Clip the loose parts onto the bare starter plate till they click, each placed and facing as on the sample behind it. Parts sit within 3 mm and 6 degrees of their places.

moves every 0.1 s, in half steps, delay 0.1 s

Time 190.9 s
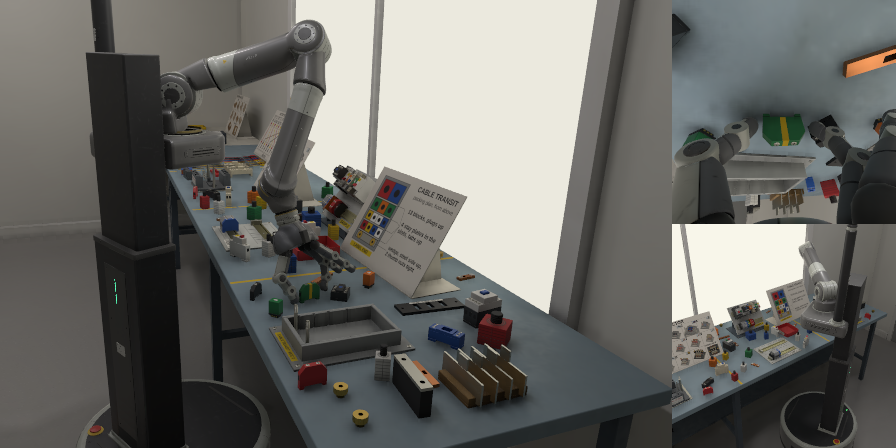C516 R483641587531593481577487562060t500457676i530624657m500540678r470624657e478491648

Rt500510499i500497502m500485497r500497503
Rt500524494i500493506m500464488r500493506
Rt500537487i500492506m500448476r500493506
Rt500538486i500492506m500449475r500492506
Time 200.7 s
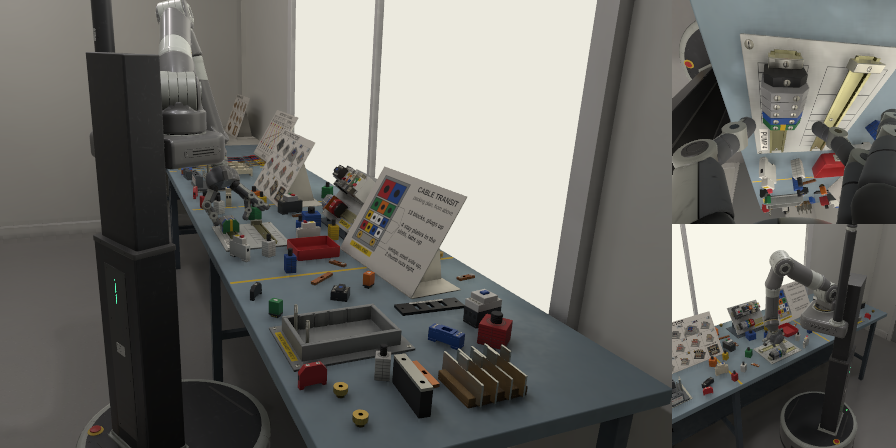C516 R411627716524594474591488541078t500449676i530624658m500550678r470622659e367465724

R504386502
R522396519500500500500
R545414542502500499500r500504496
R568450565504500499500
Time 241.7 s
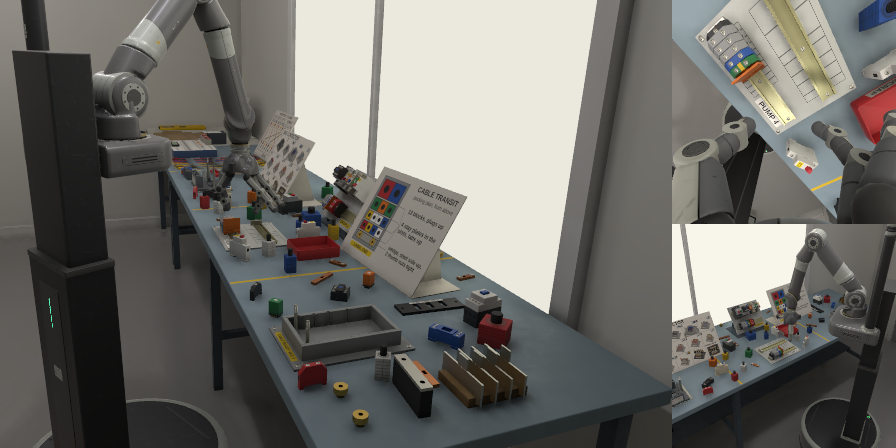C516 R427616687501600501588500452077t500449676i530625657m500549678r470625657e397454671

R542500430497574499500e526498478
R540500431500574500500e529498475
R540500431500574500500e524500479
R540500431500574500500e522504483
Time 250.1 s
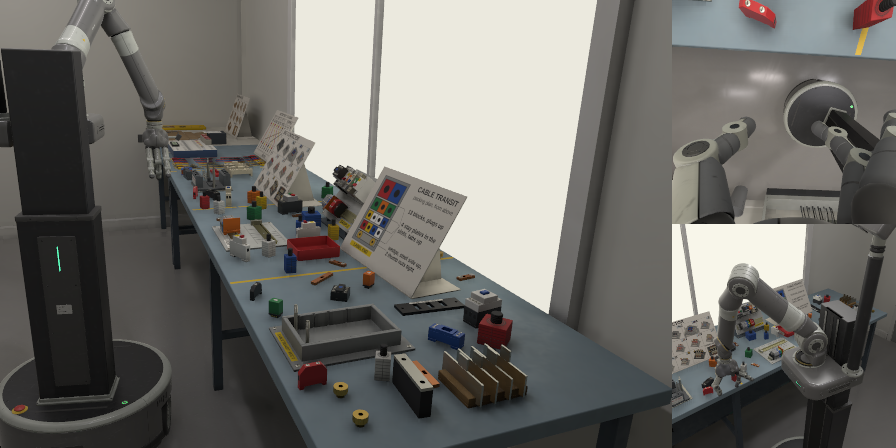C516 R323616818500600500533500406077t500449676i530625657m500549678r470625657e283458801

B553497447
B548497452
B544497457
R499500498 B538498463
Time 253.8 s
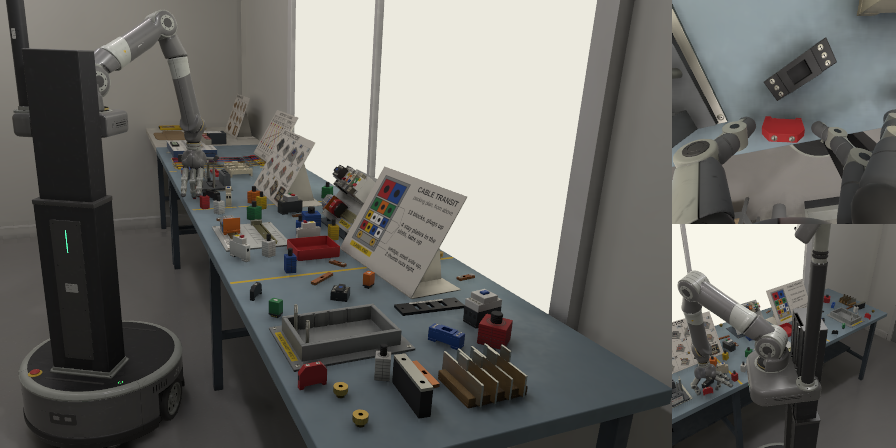C516 R351640839500600500510500401074t500450676i530625657m500548678r470625657e324476837

Rt500512500m500488500
Rt500503500m500499500
Rt500511498i500497503m500484497r500497503
Rt500504500i500500501m500496500r500500501
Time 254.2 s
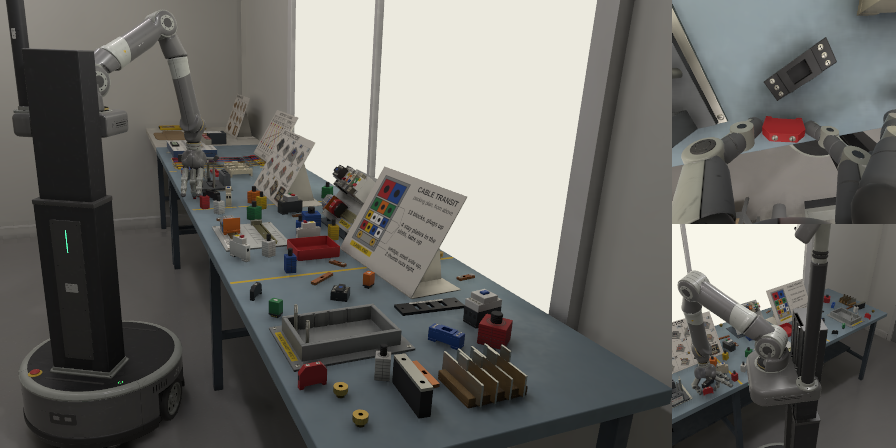C516 R351640839500600500510500401052t500461676i530624658m500536678r470624658e324476837

Rt500511497i500498502m500485496r500498502
Rt500524493i500496503m500466488r500496503
Rt500534488i500492506m500451478r500493506
Rt500531489i500491507m500455480r500492506
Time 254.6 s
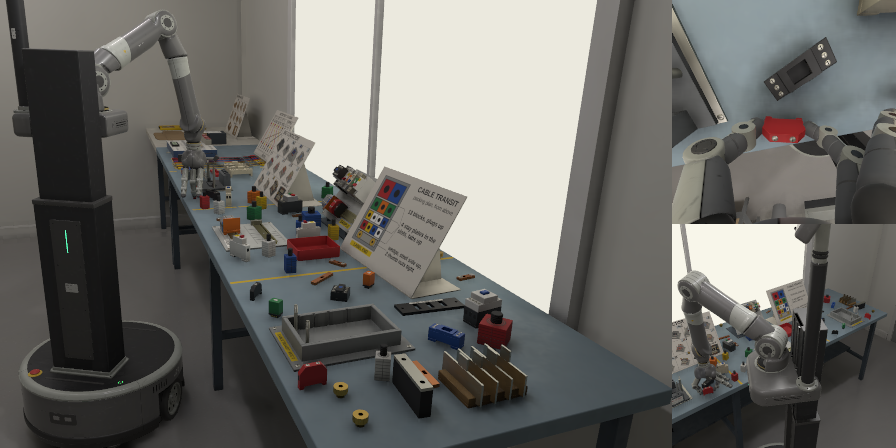C516 R351640839500600500510500401049t500463675i530617664m500535678r470620661e324476837

Rt500530490i500494505m500456481r500492506
Rt500528491i500497502m500458483r500492506
Rt500526492m500459484r500492505
Ri500499501m500460485r500492505
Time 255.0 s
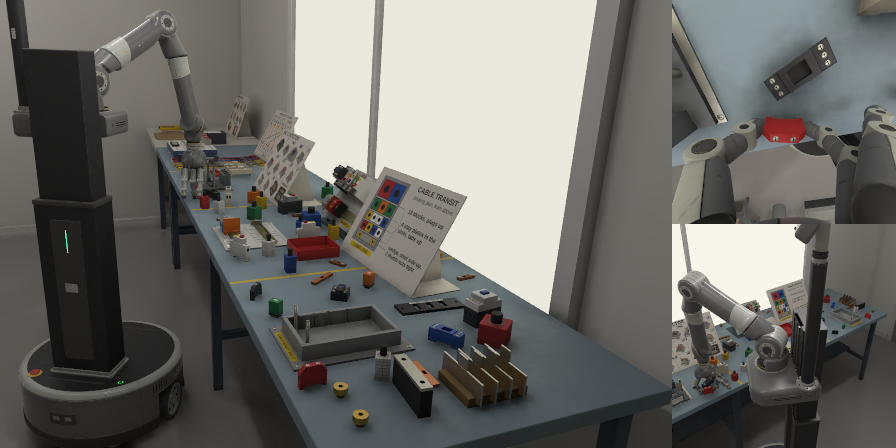C516 R351640839500600500510500401049t500463675i530609669m500535678r470610669e324476837

Rt500525493i500496502m500461486r500494504
R500490500m500462486r500493504
R500470500
R503444493500498500500t500524493i500495503r500497501
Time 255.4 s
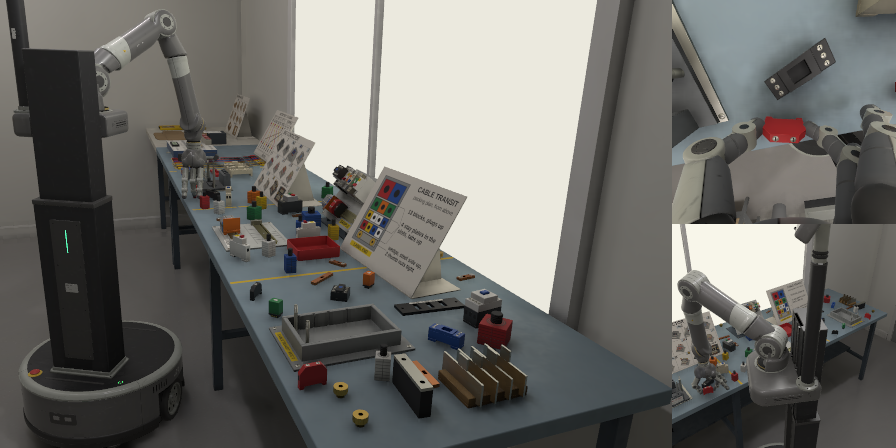C516 R351637839500600500510500401049t500463675i530605672m500535678r470601674e321474837

R507420486500494500500i500494503r500498501
R517416464500488500500m500463486r500497501
R531428435500478500500
R543452410498470501500i500497501r500497501
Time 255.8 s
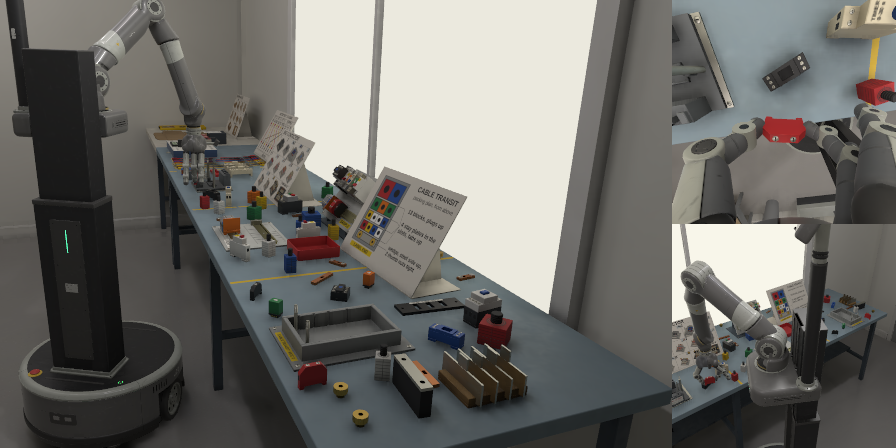C516 R355620831501600500520500402049t500463675i530599675m500535678r470598675e315460829

R552478395498464501500i500497501m500462486r500497501
R552494392498460501500
R552500392500458500500i500498501
R549500391500456500500
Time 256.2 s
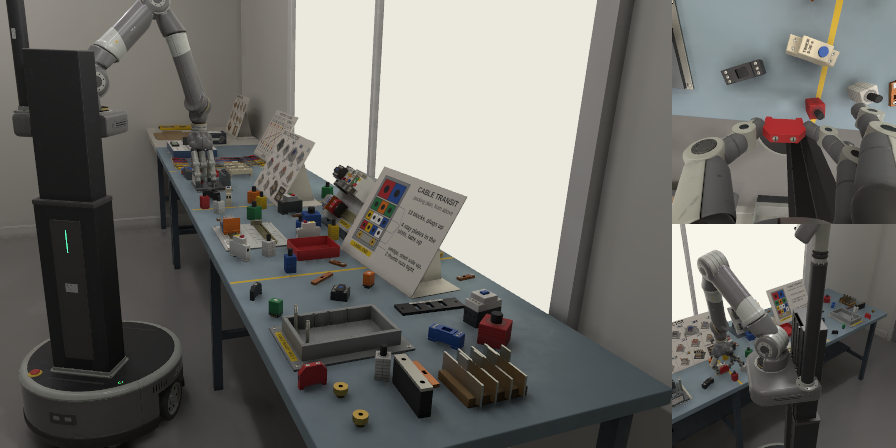C516 R368617804500600500552500415049t500463675i530595676m500535678r470595676e329456811

R551500390498454501500
R550500393498452501500
R550500393500450500500
R550500393500450500500
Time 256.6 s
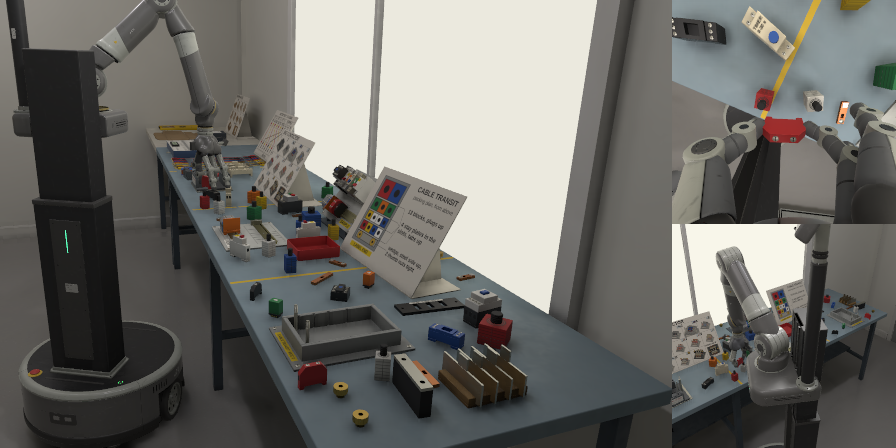C516 R378617783500600500577500437049t500463675i530595676m500535678r470595676e341457792

R549500391499450498500
R550500393499450498500
R552498392500450500500
R551500390500450500500
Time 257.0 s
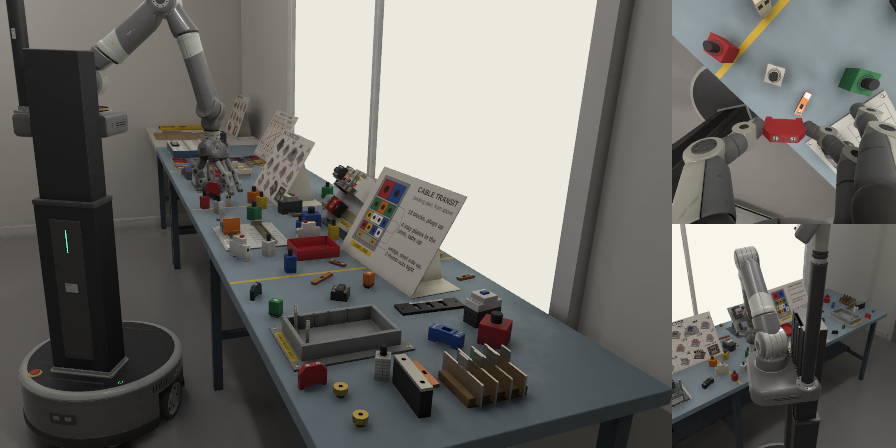C516 R389617759500600500596500471049t500463675i530595676m500535678r470595676e347460773

R549500391499452498500
R550500393499454498500
R550500393500456500500
R552500392502460499500
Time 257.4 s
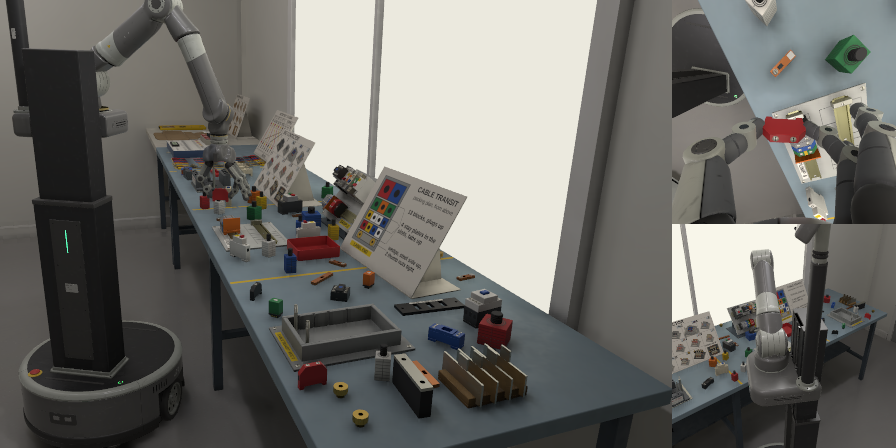C516 R400617734500600500600500508049t500463675i530595676m500535678r470595676e351465755

R550500393501464497500
R547500398499470498500
R543504407499476498500e516542460
R534514433499482498500e521540481
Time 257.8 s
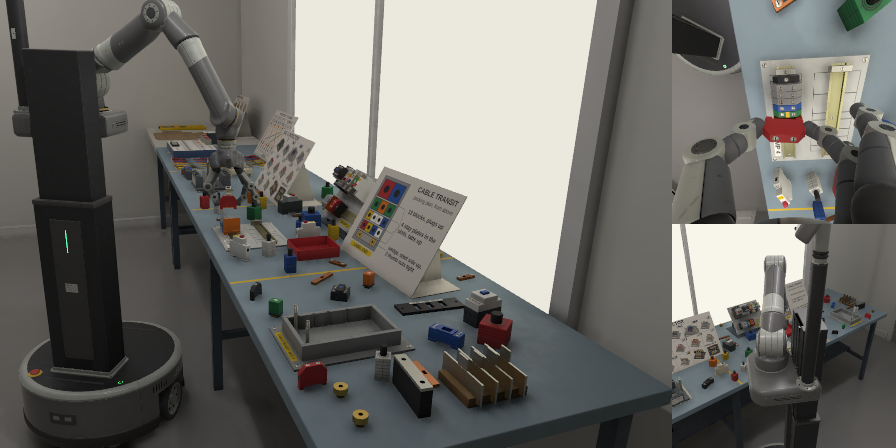C516 R411618711500600501595500532049t500463675i530595676m500535678r470595676e354474741

R516526470499490498500e519532492
R503526493
hold
hold
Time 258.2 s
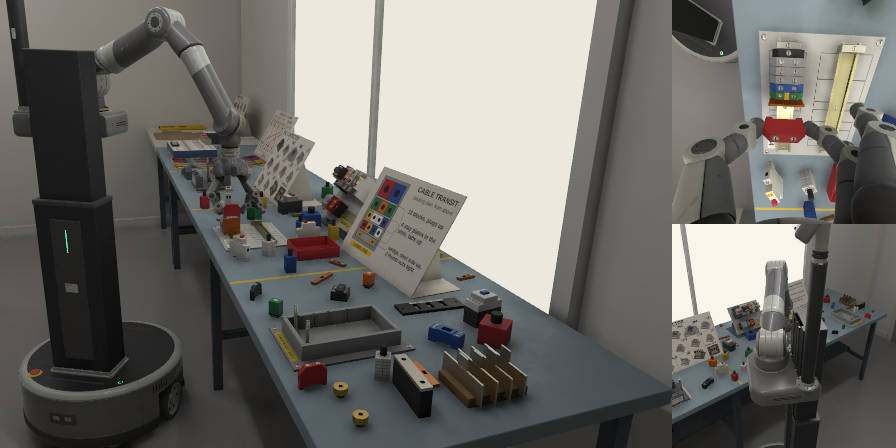C516 R413622707501600501593499536049t500463675i530595676m500535678r470595676e357479740

hold
hold
R500500500500498500500
hold
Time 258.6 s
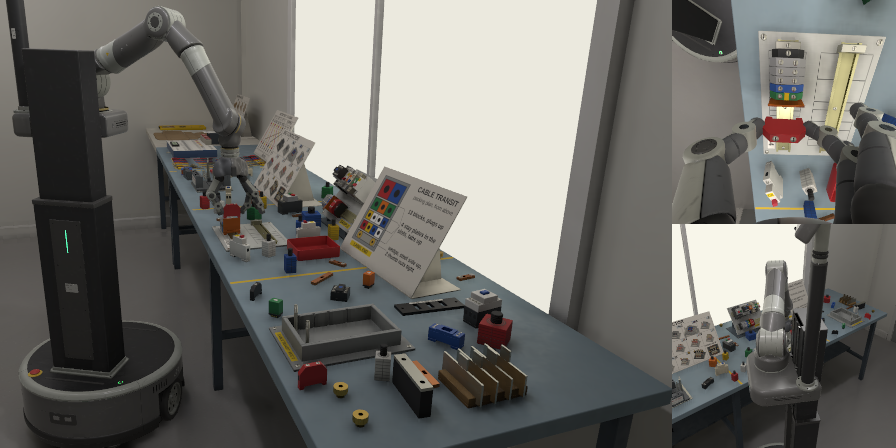C516 R413622707501600500593499536049t500463675i530595676m500535678r470595676e357479740

hold
hold
R503510501
R506524501500498500500
R502540506
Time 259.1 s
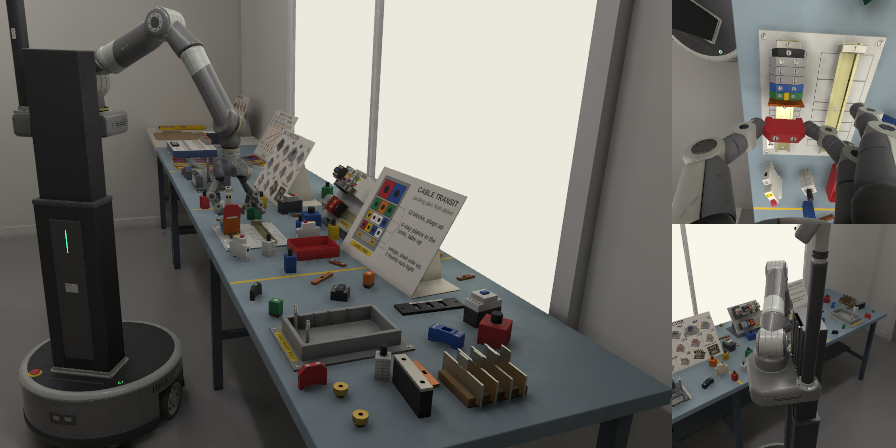C516 R414624707501600501593499537049t500463675i530595676m500535678r470595676e358481739

R498548508500498500500
R496544508
R498530504
R499514503
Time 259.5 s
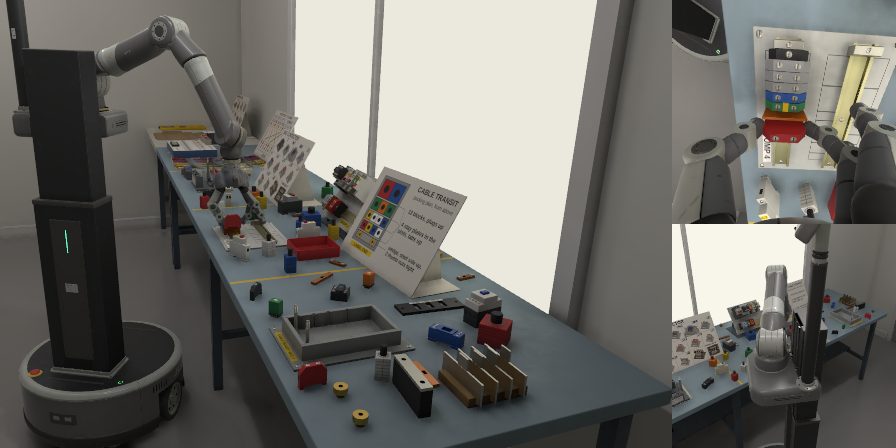C516 R413634709500600501593500538049t500463675i530595676m500535678r470595676e360487738

hold
hold
hold
hold
